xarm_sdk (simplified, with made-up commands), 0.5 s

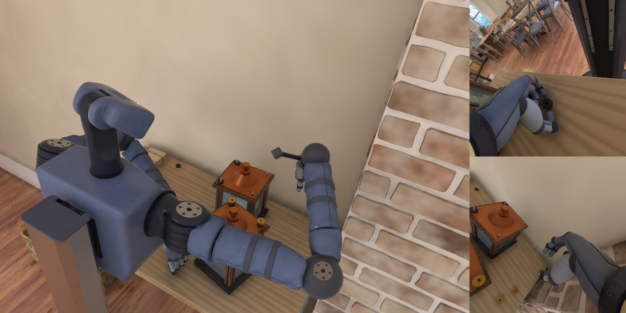R 477 -365 1205, 5 2 -100, 94 33 6, 38, tips 15 21 124, 24 73 126, 6 74 126, -10 40 66, -21 39 59. L 216 -53 835, -1 0 -100, 68 73 -1, 23, tips 17 -20 106, 17 -73 107, 6 -43 74, -10 -40 66, -21 -39 60. Base. Camera -450 -606 1994, 71 36 -61, 51 -86 7
right.set_servo_cartesian([476.9, -365.2, 1204.8, 176.7, -0.2, 109.5])
right.set_gripper_position(334)
right.move_thumb(14.9, 20.6, 124.5)
right.move_index(24.1, 73.0, 125.6)
right.move_middle(6.1, 73.6, 125.8)
right.move_ring(-10.1, 40.5, 65.6)
right.move_little(-21.4, 38.6, 59.2)
left.set_servo_cartesian([215.7, -53.4, 835.5, -179.6, -0.3, 137.0])
left.set_gripper_position(201)
left.move_thumb(16.5, -20.4, 106.3)
left.move_index(16.6, -73.0, 107.0)
left.move_middle(6.3, -43.2, 74.3)
left.move_ring(-10.3, -39.8, 66.1)
left.move_little(-21.3, -38.6, 59.5)
base.move(0.0, 0.0, 0.0)

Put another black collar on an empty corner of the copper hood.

right.set_servo_cartesian([477.0, -365.3, 1204.5, 176.7, -0.2, 109.5])
right.set_gripper_position(336)
right.move_thumb(14.8, 20.8, 124.5)
right.move_ring(-9.6, 40.6, 65.2)
right.move_little(-20.7, 38.7, 58.5)
left.set_servo_cartesian([215.9, -53.1, 834.6, -179.7, -0.3, 137.0])
left.set_gripper_position(128)
left.move_thumb(17.6, -26.1, 106.3)
left.move_index(17.8, -66.1, 107.3)
left.move_middle(6.3, -43.2, 74.4)
left.move_ring(-9.9, -39.9, 65.7)
left.move_little(-20.9, -38.6, 59.5)
base.move(-0.1, 0.0, 0.0)
